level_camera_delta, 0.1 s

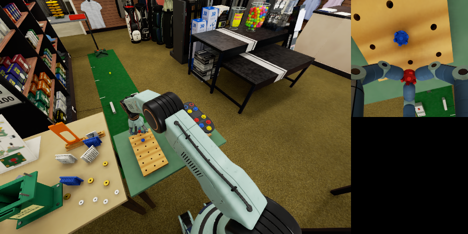R -237 720 495, 0 100 0, -95 0 31, 18, tips 0 -18 132, 15 9 131, -14 8 131. Base. Camera 773, 0 76 66, 100 0 0

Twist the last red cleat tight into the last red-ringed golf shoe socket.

R515456508499491500485t500507497i491494494m510495494
